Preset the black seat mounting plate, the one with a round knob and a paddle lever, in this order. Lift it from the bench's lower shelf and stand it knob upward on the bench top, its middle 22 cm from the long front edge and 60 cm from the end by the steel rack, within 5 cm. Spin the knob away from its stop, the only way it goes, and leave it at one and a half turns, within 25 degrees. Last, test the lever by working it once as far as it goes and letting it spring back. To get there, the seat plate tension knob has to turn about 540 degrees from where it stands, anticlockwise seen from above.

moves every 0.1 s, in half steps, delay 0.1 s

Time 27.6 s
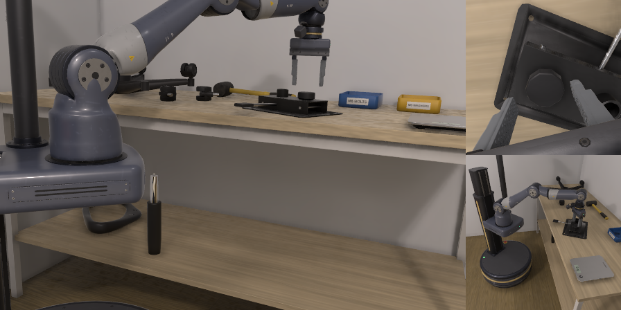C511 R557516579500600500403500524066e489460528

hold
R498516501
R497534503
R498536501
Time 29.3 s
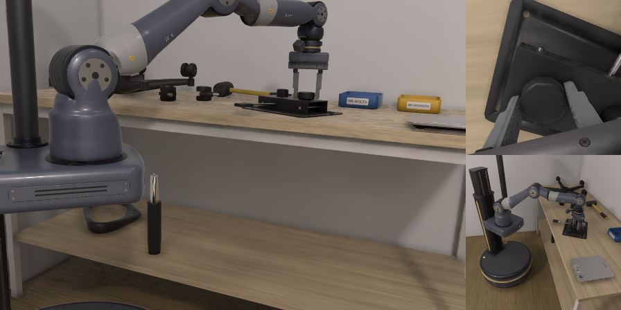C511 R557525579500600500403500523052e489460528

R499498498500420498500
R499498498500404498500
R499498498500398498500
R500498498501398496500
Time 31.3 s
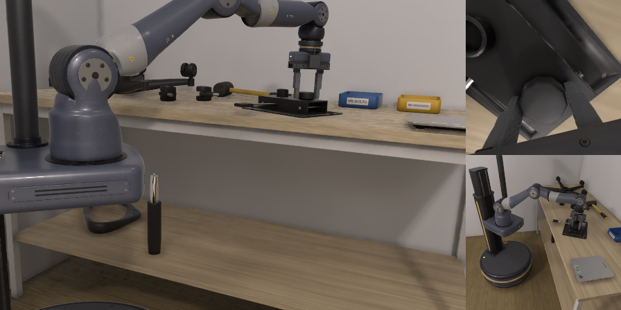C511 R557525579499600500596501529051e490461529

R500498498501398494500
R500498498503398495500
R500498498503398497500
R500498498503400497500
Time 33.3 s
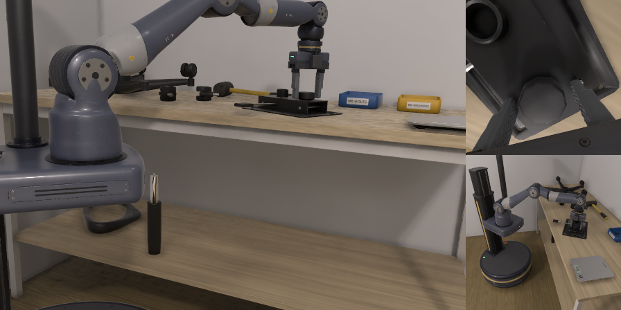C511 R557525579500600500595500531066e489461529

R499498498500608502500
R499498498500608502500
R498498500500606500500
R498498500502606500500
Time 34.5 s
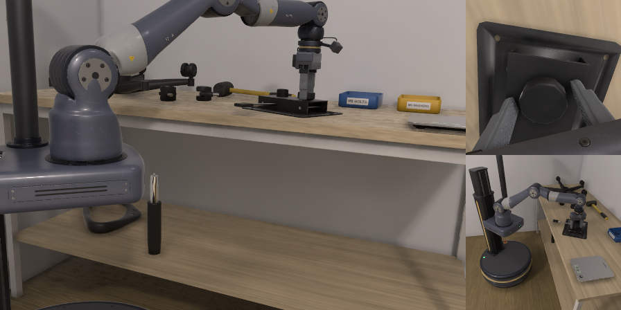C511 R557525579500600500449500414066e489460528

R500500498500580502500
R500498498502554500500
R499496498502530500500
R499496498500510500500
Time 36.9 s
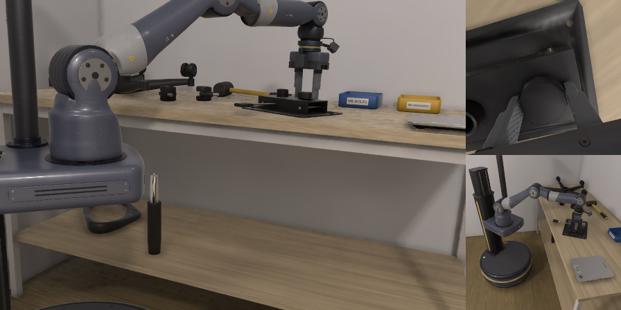C511 R557525579500600500573500432051e489461529

R500498498500392498500
R500498498501394496500
R500498498501394496500
R500498498501396496500
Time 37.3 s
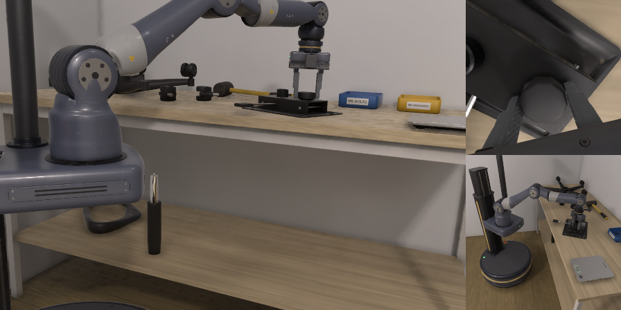C511 R557525579499600500600501506051e490461528

R500498498501394496500
R500498498501392494500
R500498498501394494500
R500498498503392495500
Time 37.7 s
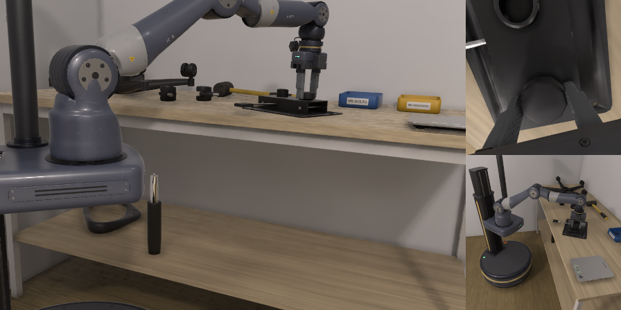C511 R557525579499600499566501575052e490461529

R500498498503400497500
R500498500503418497500
R500498500502442499521
R500498500502470499500
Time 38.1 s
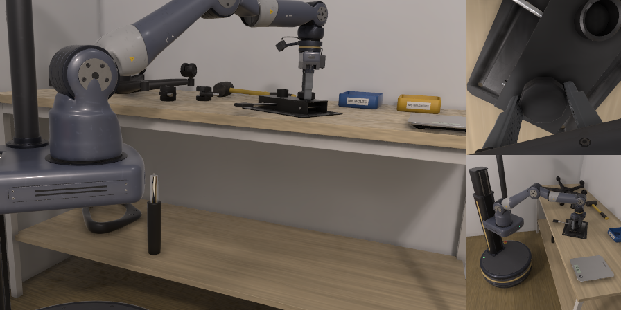C511 R557525579500600499499501600051e490461529

hold
R499496498502498500500
R499498498
hold
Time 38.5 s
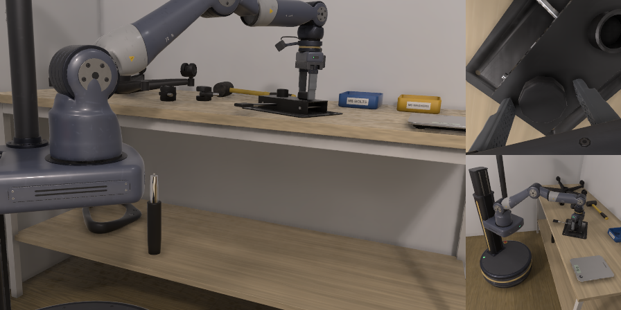C511 R557525579500600500485500599072e489461529

hold
hold
R499474498
R495452497504504501500
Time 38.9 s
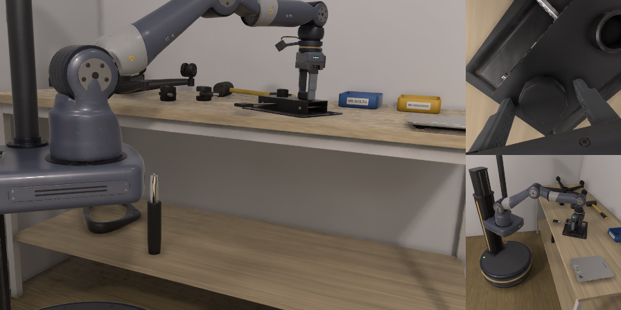C511 R557524579500600500485500599072e490461529

R479454493512522509500
R462470489520538519500
R450486486525548524500
R446498485527552525485
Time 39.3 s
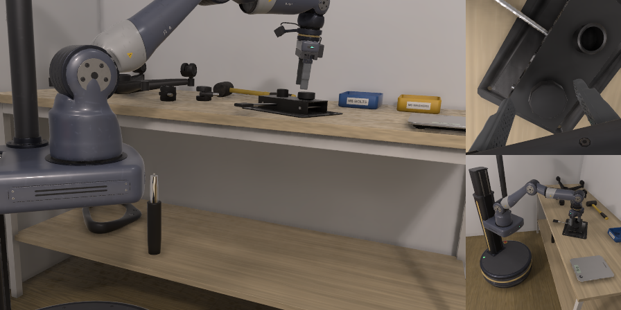C511 R551516578492599512506489599072e487454524

R445502487527554525500
R445502487527554527472
R447502488525554526500
R447502488525554526476
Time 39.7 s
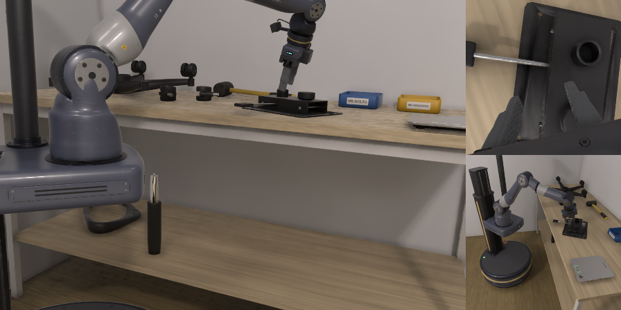C511 R539517576484592537549475584048e480440513

R447500488525556526500
R449498488523554524479
R448498486523554526500
R450500484523554526480
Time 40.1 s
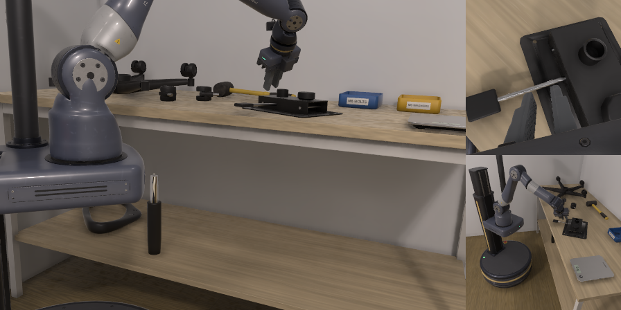C511 R528518574488580559583475550016e471430505

R452500485521556525500
R452498485519556525500
R453500483519556525500
R455506481519552525500
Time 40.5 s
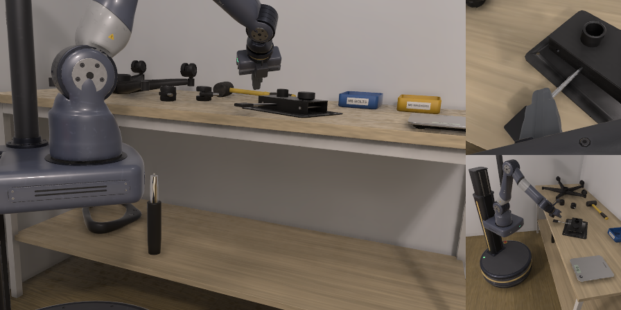C511 R517518570503569573599489506000e460423498

R470522487512534517500
R487534493504518509500
R497524497
R499506498
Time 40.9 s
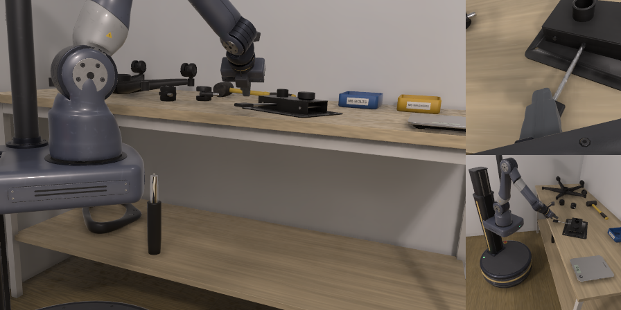C511 R512523568513564575598500483000e455421496

hold
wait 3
R500500500
hold
R500498500
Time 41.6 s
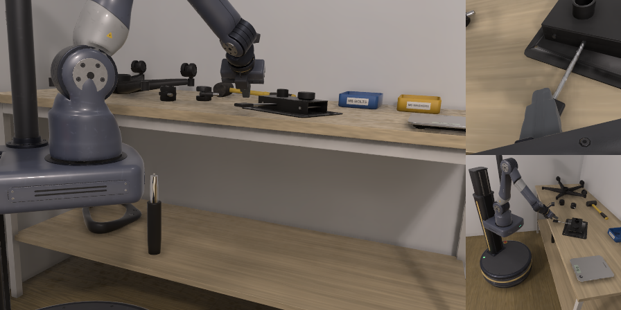C511 R512523568513564575599500483000e456421497

R500498500
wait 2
R499510498502500500500
R499520496
R499522496
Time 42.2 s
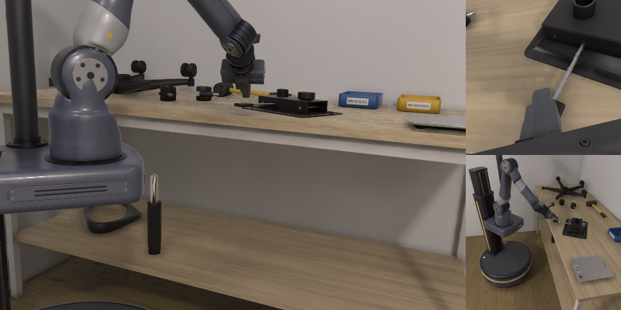C511 R512524568513564576599500483000e456422497

R499520498
R500520498
R500520498
R500518500
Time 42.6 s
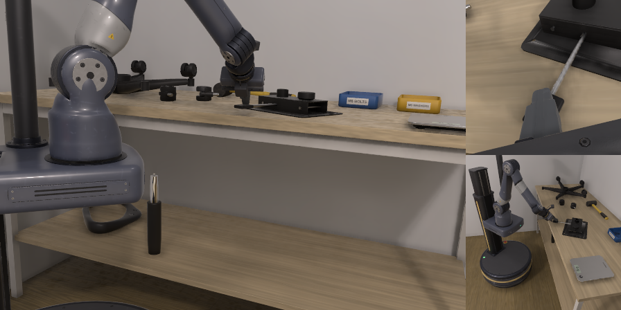C511 R512528568513564576599500483000e460423499

R498516500
R498514500
R498512500
hold
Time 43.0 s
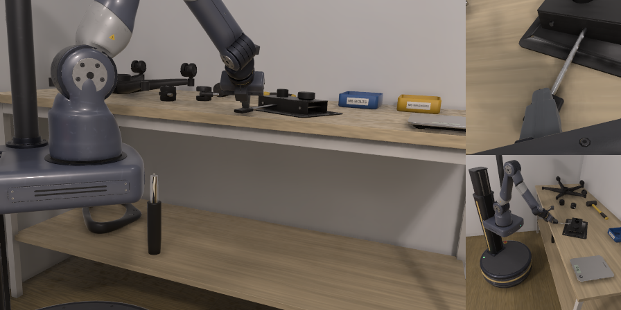C511 R512530568513563576599500483000e461424500

hold
hold
R500498500
R500484500498500501528
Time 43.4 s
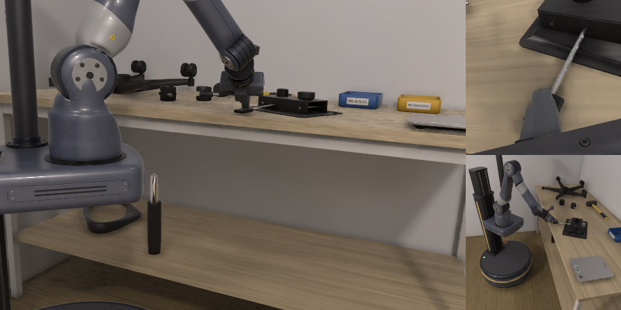C511 R512531568513563577599500483000e462424500

R500468498
R497452495498500500540
R495438486498500500540
R493424476500500500540
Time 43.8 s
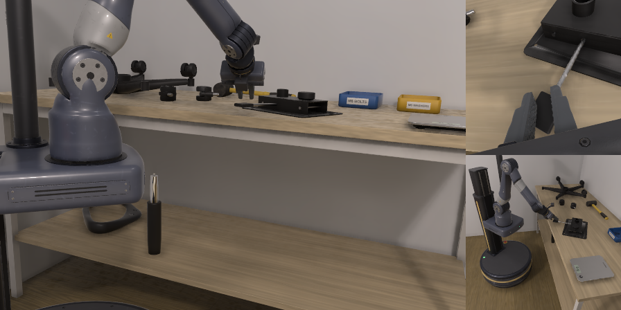C511 R511522567513564576599500483025e456422497

R492424463500500500540
R493430459500500500540
R494444464500500500540
R495462470500500500540
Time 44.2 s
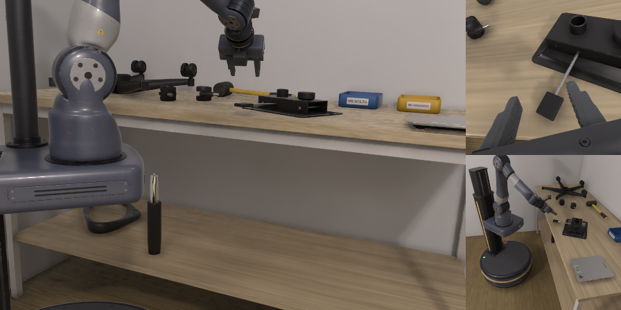C511 R510507559513564576599500483061e443417488

R495480485500500500540
R499494496500500500536
R500500500
hold
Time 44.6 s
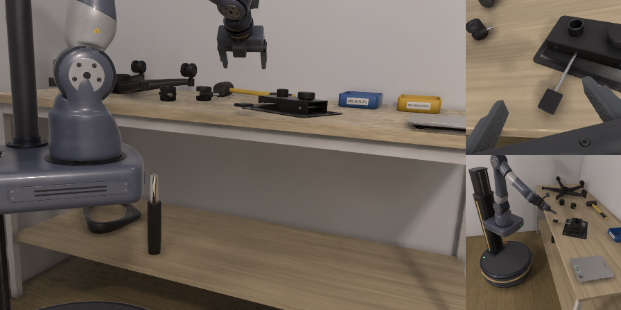C511 R510503557513564576598500483097e438416485

hold
hold
hold
hold
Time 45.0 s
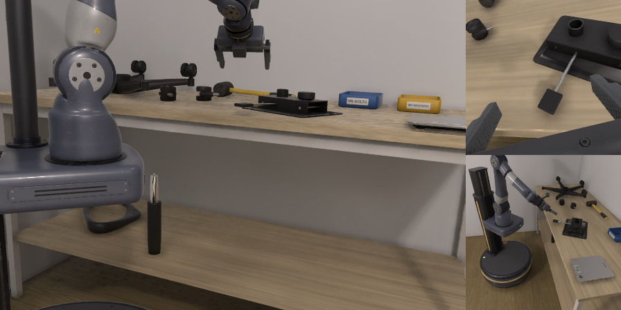C511 R510503557513564576598500483110e438416485

hold
hold
hold
hold
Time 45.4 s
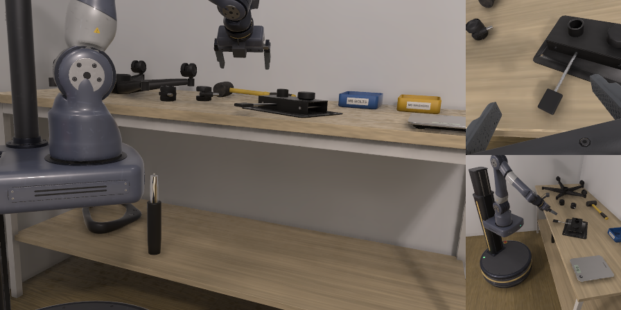C511 R510503557513564576598500483110e439416485

hold
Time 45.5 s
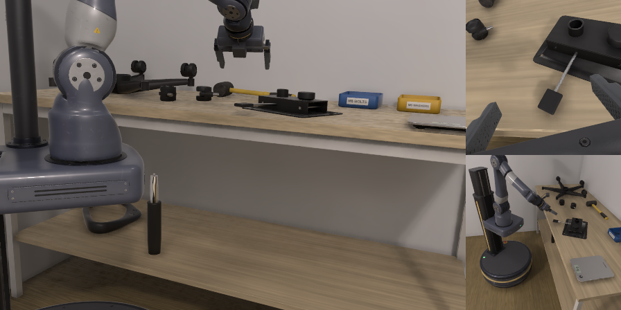C511 R510503557513564576598500483110e439416485

hold
hold
hold
hold
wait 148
done
